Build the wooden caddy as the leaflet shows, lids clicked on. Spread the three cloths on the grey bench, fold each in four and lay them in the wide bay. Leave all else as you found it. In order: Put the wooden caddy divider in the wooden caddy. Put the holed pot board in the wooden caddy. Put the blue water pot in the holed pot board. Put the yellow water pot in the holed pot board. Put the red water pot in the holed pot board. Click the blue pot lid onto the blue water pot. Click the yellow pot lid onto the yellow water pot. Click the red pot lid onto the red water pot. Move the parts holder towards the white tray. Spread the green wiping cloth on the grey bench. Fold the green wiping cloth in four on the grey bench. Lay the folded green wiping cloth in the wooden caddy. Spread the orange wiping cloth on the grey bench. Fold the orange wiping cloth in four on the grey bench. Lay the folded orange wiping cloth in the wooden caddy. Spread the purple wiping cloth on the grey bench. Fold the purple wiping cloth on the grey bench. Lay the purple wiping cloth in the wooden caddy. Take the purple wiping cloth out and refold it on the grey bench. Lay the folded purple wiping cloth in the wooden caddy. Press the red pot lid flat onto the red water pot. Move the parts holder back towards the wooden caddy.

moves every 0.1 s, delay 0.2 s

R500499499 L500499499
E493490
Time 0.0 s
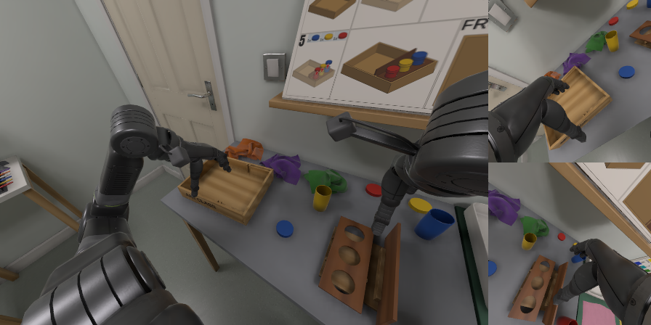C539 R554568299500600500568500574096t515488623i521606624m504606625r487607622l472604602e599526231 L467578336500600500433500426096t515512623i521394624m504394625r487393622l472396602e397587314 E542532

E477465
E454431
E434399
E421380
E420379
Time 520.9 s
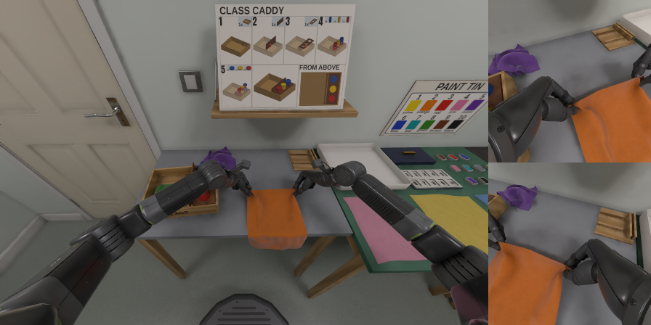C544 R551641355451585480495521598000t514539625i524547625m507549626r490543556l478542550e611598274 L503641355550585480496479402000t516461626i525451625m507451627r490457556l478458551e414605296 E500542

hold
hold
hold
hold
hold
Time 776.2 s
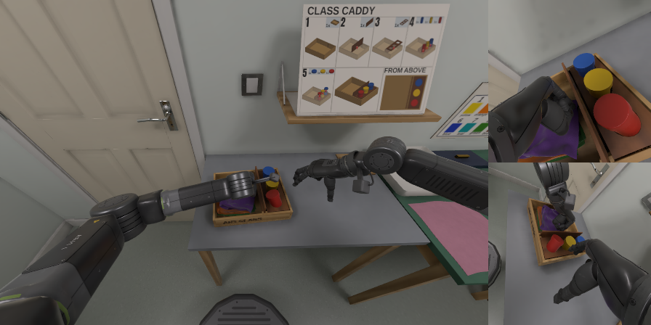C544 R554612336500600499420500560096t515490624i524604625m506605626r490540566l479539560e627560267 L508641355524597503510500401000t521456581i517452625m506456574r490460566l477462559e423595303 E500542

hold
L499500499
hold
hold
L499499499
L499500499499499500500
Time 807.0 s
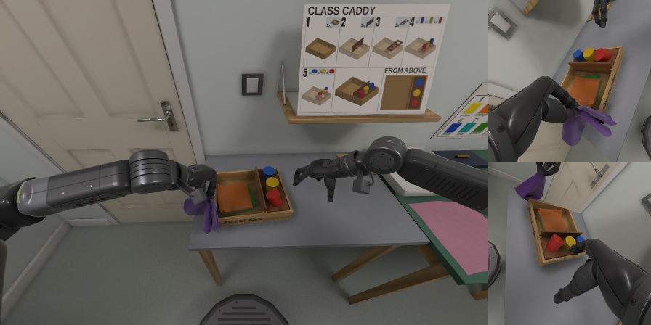C544 R554612336500600499420500560096t515490624i524604625m506605626r490540566l479539560e628560267 L471609330501600502444502417000t514464626i525452625m506449625r490457556l478459551e381568288 E500542

L510500512
L510500512
L510501512
L509502512
L509504512
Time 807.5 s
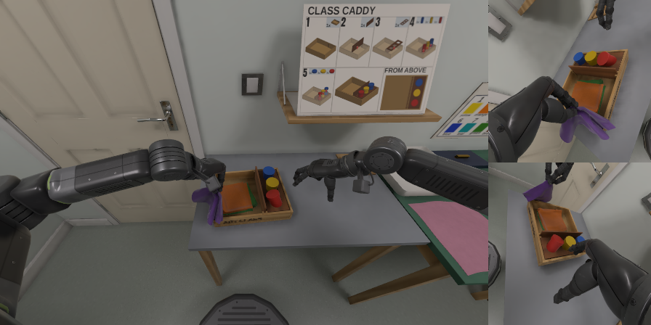C544 R554612336500600499420500560096t515490624i524604625m506605626r490540566l479539560e628560267 L476609336500600500444500417000t514464626i525452625m506449625r490457556l478459551e387569294 E500542

L509505511
L509506511
L509506511
L509507511499500500500
L509507511
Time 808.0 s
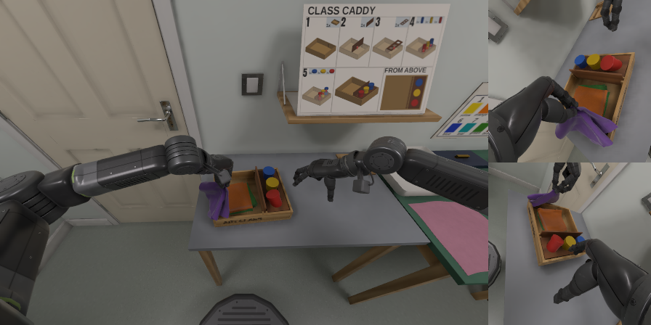C544 R554612336500600499420500560096t515490624i524604625m506605626r490540566l479539560e628560267 L482612343500600500444500417000t514464626i525452625m506449625r490457556l478459551e393571299 E500542

L508507510498500501500
L508508510498500502500
L508508510498500502500
L507508510498499501500
L505507507498499501500e510499506
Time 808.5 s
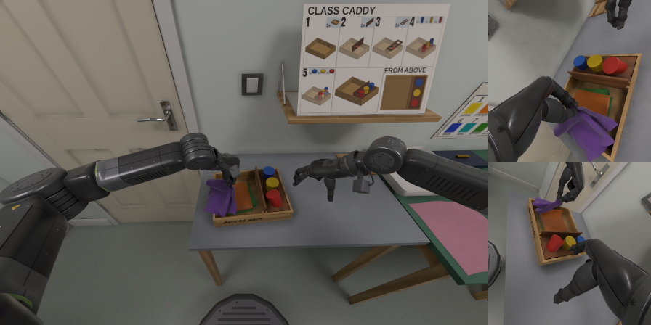C544 R554612336500600499420500560096t515490624i524604625m506605626r490540566l479539560e628560267 L487616349498600497444497417000t514464626i525452625m506449625r490457556l478459551e400573303 E500542

L504505504499500501500
L502502502
hold
L499499499
hold
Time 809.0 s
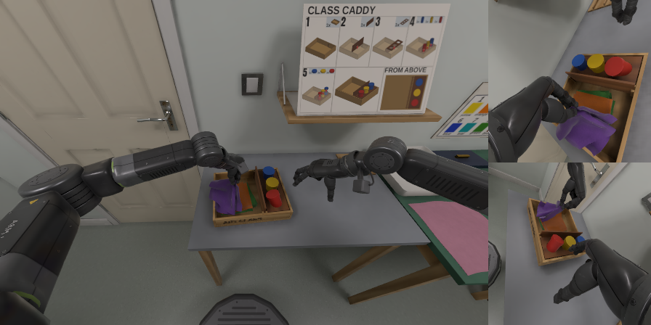C544 R554612335500600499420500560096t515490624i524604625m506605626r490540566l479539560e628560267 L490620353496600494445493417000t514464626i525452625m506449625r490457556l478459551e405573305 E500542

hold
hold
hold
L498498498
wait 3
L500500500
L501502502
L502503502
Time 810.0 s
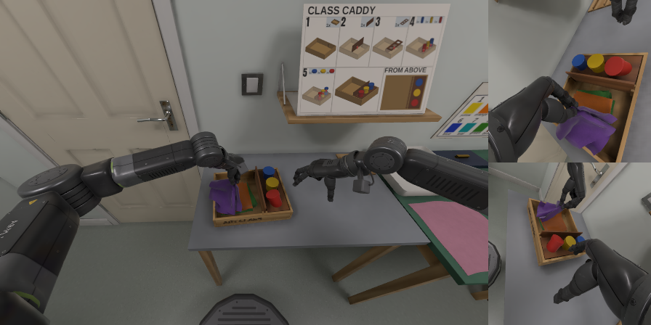C544 R554612335500600499420500560096t515490624i524604625m506605626r490540566l479539560e628560267 L490620353496600495445493417000t514464626i525452625m506449625r490457556l478459551e404573305 E500542

L502503502
L502503502
L502503503
L502503503
L502502503
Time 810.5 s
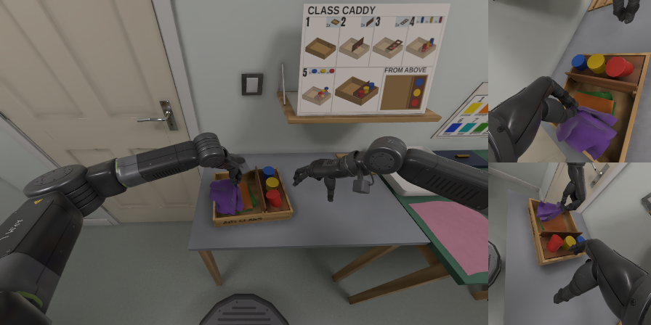C544 R554612335500600499420500560096t515490624i524604625m506605626r490540566l479539560e628560267 L491621354496600495445493417000t514464626i525452625m506449625r490457556l478459551e406574306 E500542

L502502502
L502503503
L502503503
L502502503
L502502502501501499500
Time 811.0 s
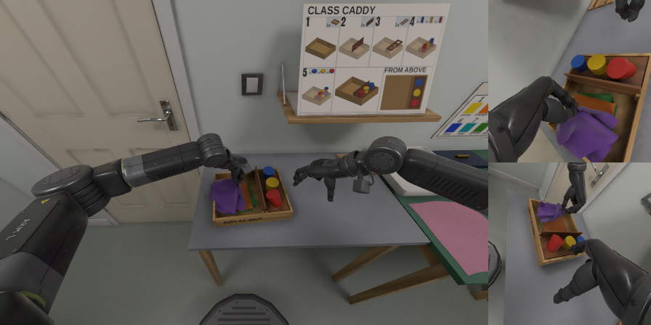C544 R554612335500600499420500560096t515490624i524604625m506605626r490540566l479539560e628560267 L492623356496600495445493417000t514464626i525452625m506449625r490457556l478459551e408575307 E500542

L502503502
L502503503
L502502503
L502502503
L502502503
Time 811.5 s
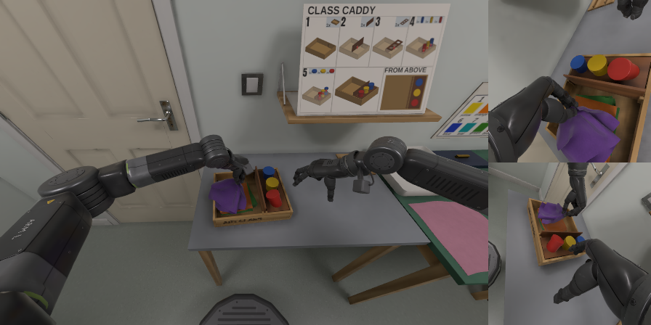C544 R554612335500600499420500560096t515490624i524604625m506605626r490540566l479539560e628560267 L494625358497600495444494418000t514464626i525452625m506449625r490457556l478459551e410576307 E500542

L502503503501500499500
L502503502
L502502502501500499500
L502502502501500499500
L502502503502500499500
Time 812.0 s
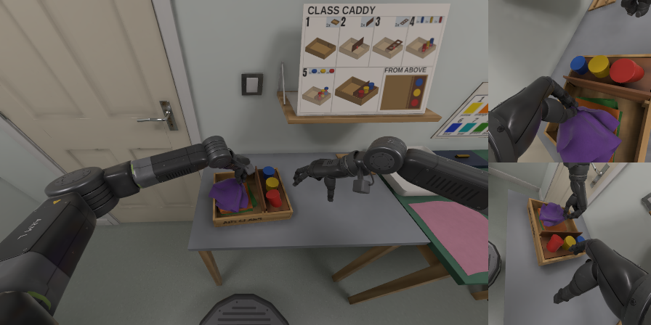C544 R554612335500600499420500560096t515490624i524604625m506605626r490540566l479539560e628560267 L495627360497600496444495417000t514464626i525452625m506449625r490457556l478459551e411577307 E500542

L502502503
L502502503502500499500
L502502503
L502503503502500499500
L502502503
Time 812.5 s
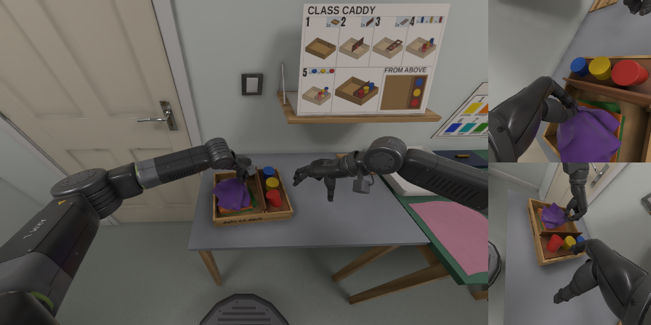C544 R554612335500600499420500560096t515490624i524604625m506605626r490540566l479539560e628560267 L497629362499600498444498417000t514464626i525452625m506449625r490457556l478459551e413578307 E500542

L502503502502500498500
L502502502
L502503502501499499500
L502502503502500499500
L502502503502500499500
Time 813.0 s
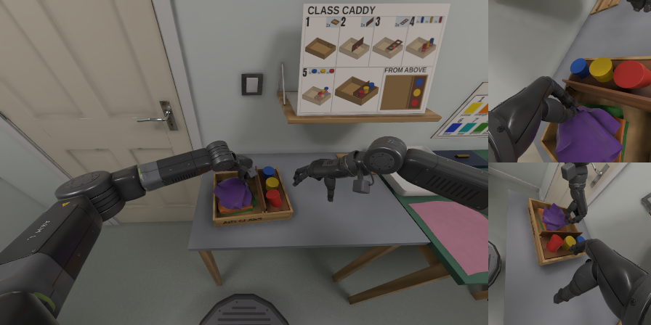C544 R554612335500600499420500560096t515490624i524604625m506605626r490540566l479539560e627560267 L499631364501600501444501417000t514464626i525452625m506449625r490457556l478459551e414580307 E500542

L502502503502500498500
L502502502502500498500
L501503502503500498500
L502503502503500498500
L502503503503500498500
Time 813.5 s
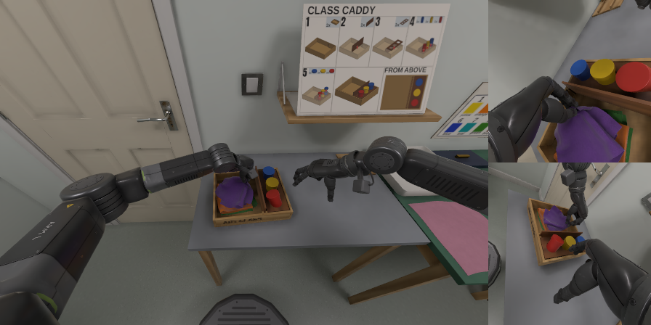C544 R554612335500600499420500560096t515490624i524604625m506605626r490540566l479539560e627560267 L500632366503600504444505417000t514464626i525452625m506449625r490457556l478459551e415582307 E500542

L502502503503500498500
L502502502503500498500
L502502502
L501502502502500499500
L501501502502500499500
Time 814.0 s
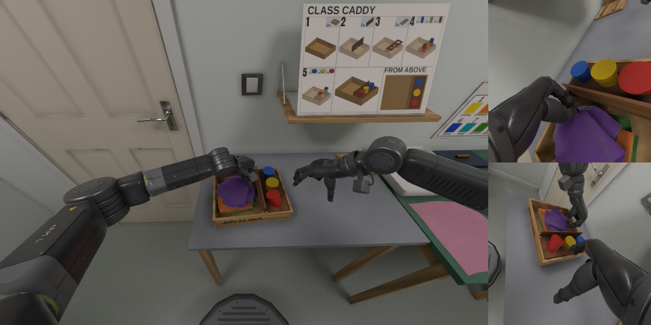C544 R554612335500600499420500560096t515490624i524604625m506605626r490540566l479539560e627560267 L502634368506599509444511418000t514464626i525452625m506449625r490457556l478459551e415584306 E500542

hold
hold
hold
R500499499t500505501i500495501m500498500 L497494497
R502499499500501500500t500511501i500490501m500492500 L495489495e495492501
R503499499501502500500t500514500i500487500m500489499 L493483493499499501500
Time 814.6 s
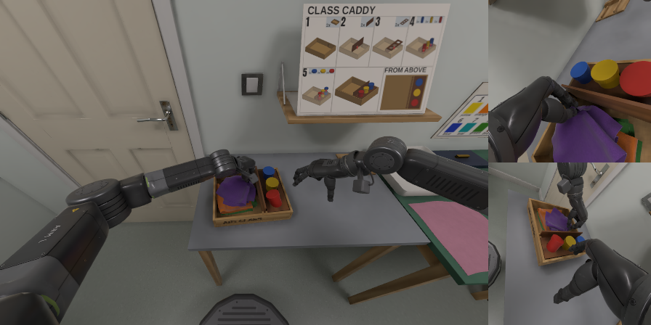C544 R554612335500600499420500560096t515490624i524604625m506605626r490540566l479539560e627560267 L503635369508599511444513418000t514464626i525452625m506449625r490457556l478459551e416585306 E500542

R504500499501503500500t500511500i500490500m500489500 L492481492498499502500
R505500499t500510500i500490500m500488500 L492479491497500502500
R505500500500502501500t500512500i500489500m500488500 L492478491
R505500500501503501500t500513500i500490500m500488500 L491479490498499501500
R504500500t500510500i500489500m500488500 L491479490
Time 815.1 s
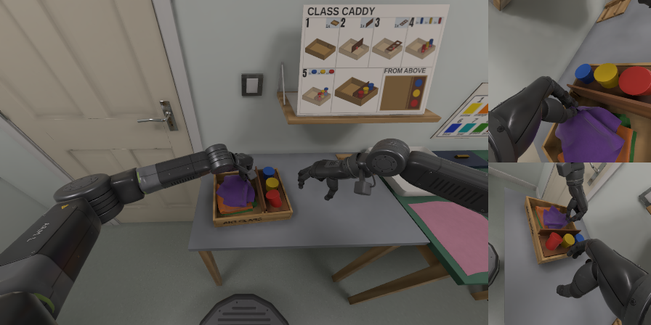C544 R556613336500600500422500562067t515507625i524587626m506590625r490540566l479539560e628560265 L500628366506599508445510417000t514464626i525452625m506449625r490457556l478459551e412580306 E500542

R504499499500502500500t500509500i500488500m500488500 L490479489499498501500
R505499500500503500500t500509500i500494500m500489500 L489479489499498500500
R505500500501503500500t500503500i500494500m500495500 L489480489500498500500
R505500500501502500500t500504500m500496500 L489480489500497500500
R504500499501502500500t501503499i500496499m500498499l500500499 L490480488500497500500e491487499
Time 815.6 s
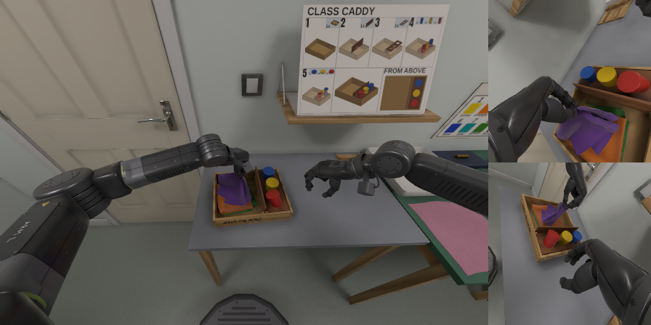C544 R559613336499600501425499566031t515523625i524570626m506570625r490540566l479539560e629560262 L495617361504600507447508416000t514464626i525452625m506449625r490457556l478459551e407576306 E500542

R505499499500503500500t500502500i500499500m500499500l501500500 L490479488500497500500
R505500499500503500500 L492479488499498500500
R505499500501502501500i500501500 L494478490500497500500
R504500500501502501500 L497479490500497500500
R504500500501502500500 L498478490500496500500
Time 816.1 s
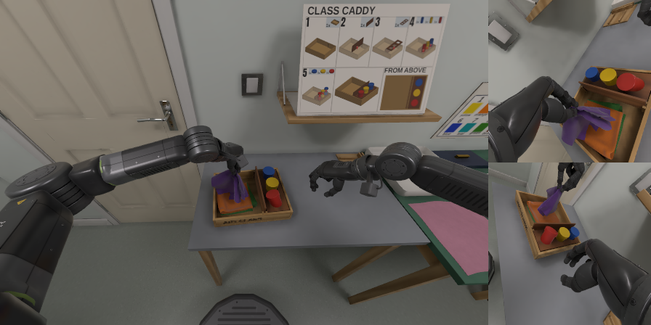C544 R562614336498600501428498569024t515527624i524566626m506567625r490540566l479539560e630560260 L490607355504600507451508413000t514464626i525452625m506449625r490457556l478459551e402570304 E500542

R505500499500503500500 L498477491500496500500
R505499499500503500500 L498478491501496500500
R505499499501502500500 L499477491501495499500
R504500500501502500500 L499477491501495499500
R504500500501502500500 L499476492501496500500
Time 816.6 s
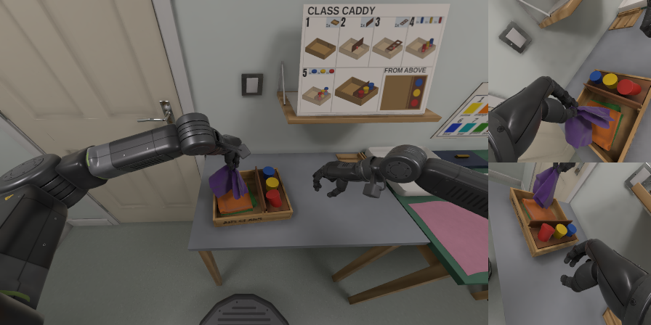C544 R564614336497600502431497572025t515527625i524566625m506567625r490540566l479539560e631559258 L489597351504600507456508411000t514464626i525452625m506449625r490457556l478459551e401565305 E500542

R504500500500503500500 L499476493501496500500
R505500499500503501500 L499476493501496500500
R505500499 L499477493500496500500e503484503
R503499499501502500500 L499481494500496500500
R501499500 L498486496
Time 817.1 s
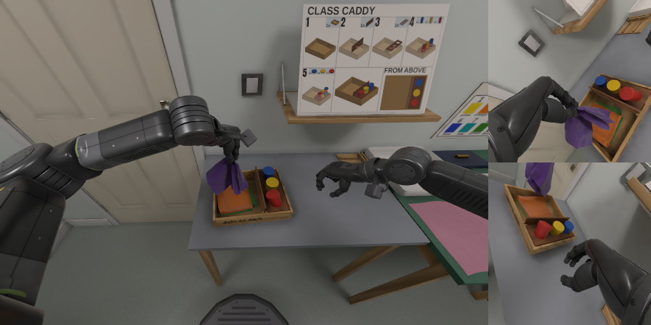C544 R567615337497600503434496575025t515527625i524566625m506567625r490540566l479539560e632559256 L489586348504599510464511407000t514464626i525452625m506449625r490457556l478459551e403560307 E500542

R500499499 L498493498500499500500
hold
L499498500
hold
hold
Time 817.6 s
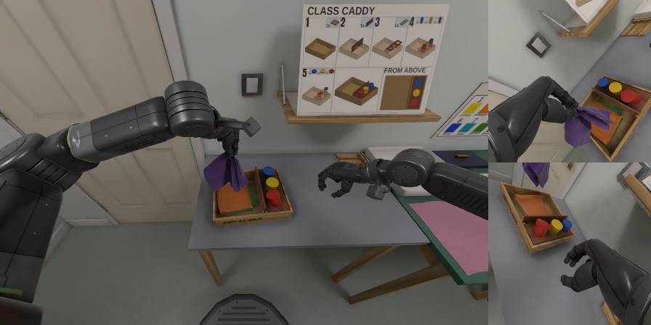C544 R569615337497600504436495576025t515527625i524566625m506567625r490540566l479539560e632559255 L489579346503599510468511406000t514464626i525452625m506449625r490457556l478459551e403555307 E500542

hold
hold
hold
hold
hold
